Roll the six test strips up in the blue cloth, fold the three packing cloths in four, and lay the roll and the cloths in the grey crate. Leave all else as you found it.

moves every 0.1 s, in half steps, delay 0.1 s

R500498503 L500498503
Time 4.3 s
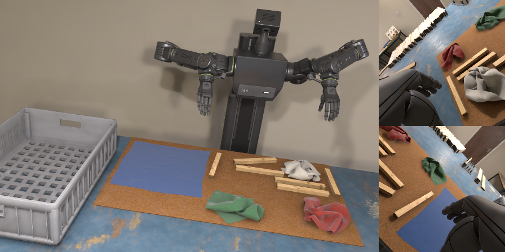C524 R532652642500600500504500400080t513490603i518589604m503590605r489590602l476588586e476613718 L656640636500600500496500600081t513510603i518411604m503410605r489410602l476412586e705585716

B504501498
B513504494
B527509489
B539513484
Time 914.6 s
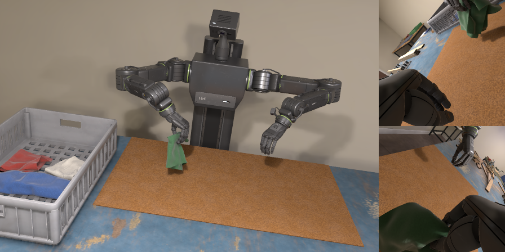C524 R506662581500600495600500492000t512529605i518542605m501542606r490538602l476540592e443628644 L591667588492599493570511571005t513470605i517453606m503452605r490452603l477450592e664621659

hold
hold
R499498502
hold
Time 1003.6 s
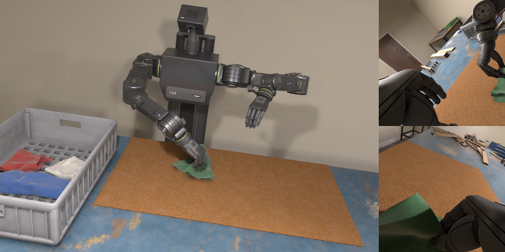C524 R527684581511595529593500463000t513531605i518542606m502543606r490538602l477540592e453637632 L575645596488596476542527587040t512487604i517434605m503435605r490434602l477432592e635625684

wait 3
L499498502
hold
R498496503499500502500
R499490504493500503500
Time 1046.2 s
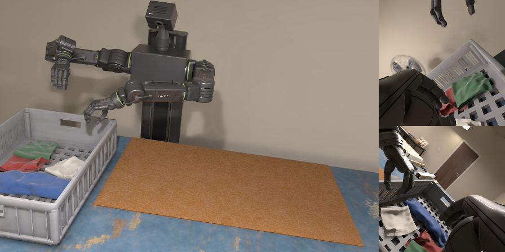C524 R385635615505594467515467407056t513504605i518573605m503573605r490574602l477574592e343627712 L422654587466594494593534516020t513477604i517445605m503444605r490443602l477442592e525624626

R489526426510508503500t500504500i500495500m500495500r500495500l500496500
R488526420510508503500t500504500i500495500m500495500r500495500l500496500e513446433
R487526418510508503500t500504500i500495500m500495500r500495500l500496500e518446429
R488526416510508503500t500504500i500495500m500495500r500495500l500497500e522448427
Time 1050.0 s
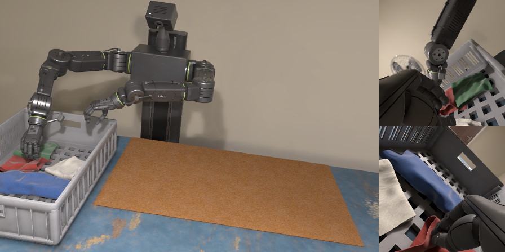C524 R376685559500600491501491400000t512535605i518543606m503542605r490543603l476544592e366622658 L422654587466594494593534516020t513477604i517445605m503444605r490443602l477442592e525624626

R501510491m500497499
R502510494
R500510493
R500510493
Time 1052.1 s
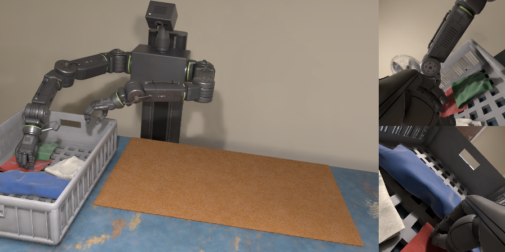C524 R375690548500600491501491400000t512535605i518540605m503540605r490539603l477540592e375631649 L422654587466594494593534516020t513477604i517445605m503444605r490443602l477442592e525624626

R502478497
R502476501
R504474505
R503476510
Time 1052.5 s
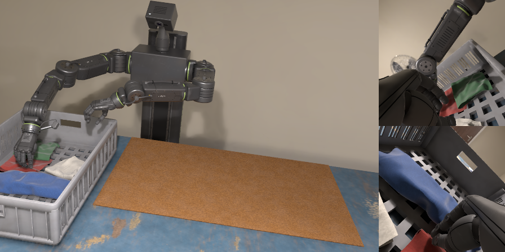C524 R375687547500600491501491400000t512535605i518540605m503540605r490539603l477540592e377631648 L422654587466594494593534516020t513477604i517445605m503444605r490443602l477442592e525624626

R503476510e496480502 Le499504502
R503476510t501502499i499501500m500501500r500504500l500504500
R504474508
R503474510t501503499i500501500
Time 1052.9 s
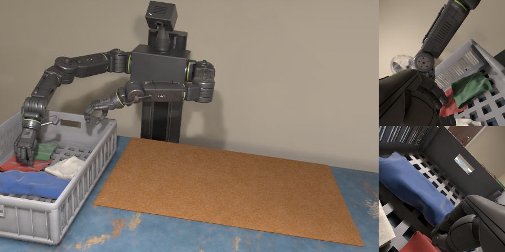C524 R376683548500600491501491400000t512534605i518540605m503541605r490540602l477542592e376627649 L422654587466594494593534516020t513477604i517445605m503444605r490443602l477442592e525624626

R503474510t501506499i500499500r500501500
R503476510m500499500
R503476510t501505499
R503476510t501503499i500499500m501500500
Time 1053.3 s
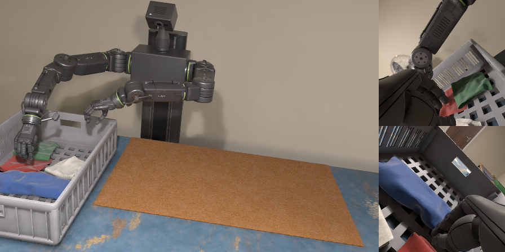C524 R376679549500600491501491400000t512535605i518542605m503541605r490542602l477544592e374624650 L422654587466594494593534516020t513477604i517445605m503444605r490443602l477442592e525624626

R503476510t501502499i500499500
R503476510
R503478507t501504498m500499499
R503486507t501505498i500497499
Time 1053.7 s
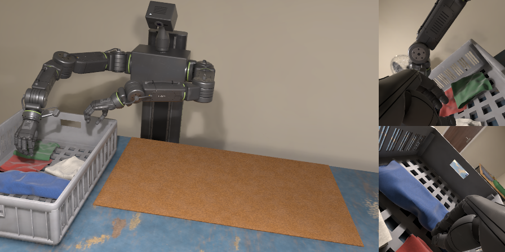C524 R376675550500600491501491400000t512535605i518543606m504542605r490542602l477544592e373622651 L422654587466594494593534516020t513477604i517445605m503444605r490443602l477442592e525624626

Rt501505499i499496499
Rt501505499
hold
Rt501504499i500498500
hold
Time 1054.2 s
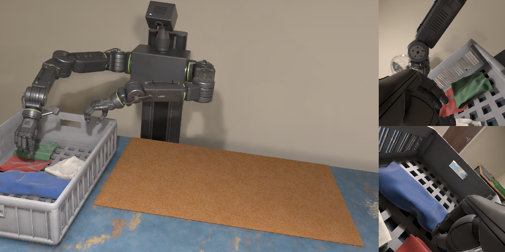C524 R376674550500600491501491400000t512535605i518542605m504542605r490542602l477544592e372621652 L422654587466594494593534516020t513477604i517445605m503444605r490443602l477442592e525624626

hold
Rt501504498
R502494504t501503499i500499500m500501500r500501500l499501500 L503494502t500505500i500495500m500496500r500496500l500496500
R503488507t500489502i501512503m499511503r499514503l497512502 L508486503t500510500i500490500m500490500r500491500l500490500
R502476511t500469503i501531503m499532503r499532502l497525501 L514472505500498500500t500515500i500485500m500485500r500488501l500485500
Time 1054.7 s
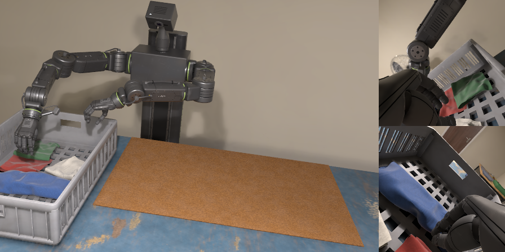C524 R376674550500600491501491400000t512535604i518543606m504542605r490542602l477544592e372621652 L422654587466594494593534516022t513478604i517444605m503443605r490443602l477441592e525624626

R503464517t500460500i500534500m500539500r499540499l500534497 L525454506500494500500t500517500i500483500m500483500r500486501l500485499
R504450522t501469498i498530497r501529497 L540442509500490500500t500518500i500482500m500483500r500483500l500487497
R505438528498498499500m501516497 L562444510501486498500t500516500i500485500m500485500r500483499l500489496e555452509
R505428531i499508498l502507496 L580454512501484498500l500492496e573450515
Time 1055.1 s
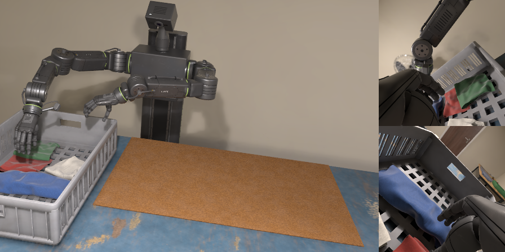C524 R376669552500600491501491400066t512499606i519578607m503579607r489581603l475577591e370618654 L426648587466594493592534518061t513497605i518423606m503424605r490425603l477423591e528620627

R506424536497498500500l501506497 L592468511501482498500
R507424539497498500500 L597476512502480497500
R506428546494496501500e472466539 L600482512502480497500
R506432551493496500500e469468547 L598482513502480497500
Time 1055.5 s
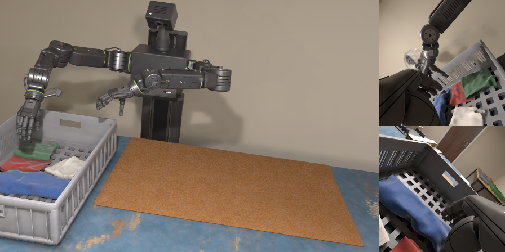C524 R376657558500599489502489401079t513494605i518585605m504586605r490585602l477583588e366612660 L440642589468594490590533528080t513507604i518414605m503415605r489414602l477417589e543612630

R507438556493496500500 L598482513501480496500
R508442562491494499500 L598482513501480496500
R510446566491494499500 L598484513501480496500
R509448567490494497500 L598486513502480497500e573488546
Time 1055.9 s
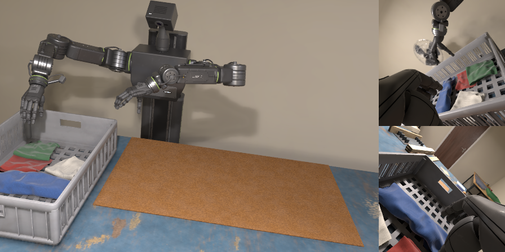C524 R377646566500599485504485401079t513493604i518585605m504586605r490585602l477584588e359607670 L457639591471595487587531539080t513507604i518414605m503414605r489414602l477417589e557608636

R509450570488494499500 L598488513502478497500
R508454572488494499500 L600490514501478498500
R510460576488494499500 L599494516501476498500
R509466577491494499500e471516565 L599496516501476498500
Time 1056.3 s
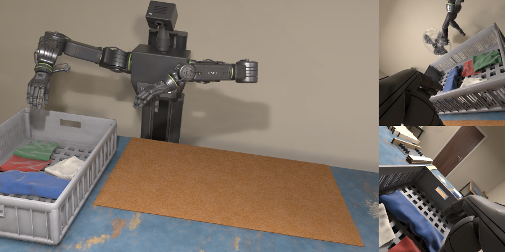C524 R379638578502597478508478403079t513493604i518585605m504586605r490585602l477584588e353608681 L474637592475595484581530550080t513507604i518414605m503414605r489414602l477417589e570606645

R509474580491494499500e473522566 L599498516501474498500
R508478582491494499500 L599500516501476498500
R510484583490496497500 L599500516500476500500
R510486583490496497500 L598500518500476500500e551516566
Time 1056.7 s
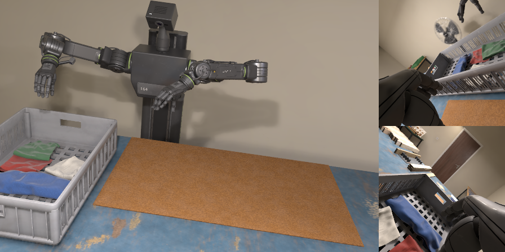C524 R380633591503596472511472405079t513493604i518585605m504586605r490585602l477584588e347612694 L491636595477595481573530562080t513507604i518414605m503414605r489414602l477417589e582608655

R510488583491496499500 L598500518501474498500e549520566
R508488579491496499500 L596498517501474498500e544522566
R507488573494496498500 L594498515501474498500
R507490566494496498500 L590500515500476500500
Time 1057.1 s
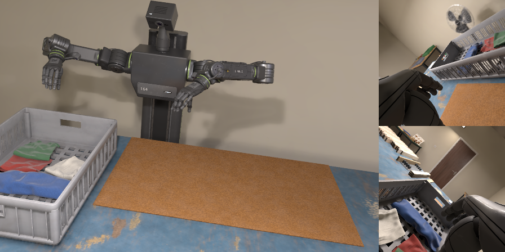C524 R382630605504594466513465407079t513493604i518585605m504586605r490585602l477584588e344620705 L508636597480596478563530572080t513507604i518414605m503414605r489414602l477417589e591612667

R507490559494496498500 L581500513500480500500
R505492552494496498500 L571500511500482500500
R503492544 L559498510501486498500
R503494537497498500500 L547500509501488498500
